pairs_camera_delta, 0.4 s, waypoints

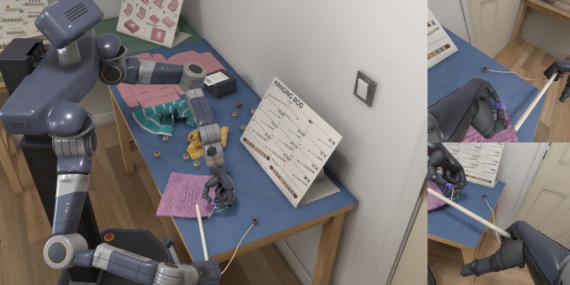R -26 400 1373, -5 45 89, 95 -26 18, 36, tips 60 -13 115, 21 42 62, 5 33 87, -10 37 59, -15 24 69. L -2 210 1511, -44 90 8, -90 -44 -3, 10, tips 17 -29 107, 18 -63 108, 6 -45 65, -10 -41 58, -22 -41 52. Base. Camera 1953, -2 -78 -63

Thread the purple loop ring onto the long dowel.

R: position x=+1 y=+0 z=+0 grip=-1 thumb thumb_x=+0 thumb_y=+0 thumb_z=+1 index index_x=+0 index_y=+0 index_z=+0 middle middle_x=+0 middle_y=+0 middle_z=+1 ring ring_x=-1 ring_y=+3 ring_z=-2 little little_x=+2 little_y=+0 little_z=-1 | L: position x=-2 y=-2 z=+1 rotation rx=-5.9 ry=-16.2 rz=+1.4 grip=-10 thumb thumb_x=+1 thumb_y=-4 thumb_z=-3 index index_x=+0 index_y=+4 index_z=-1 middle middle_x=+0 middle_y=+0 middle_z=+0 ring ring_x=+0 ring_y=-1 ring_z=+0 little little_x=+0 little_y=+0 little_z=+0 | base forward=+0 left=+0 turn_left=+0.0
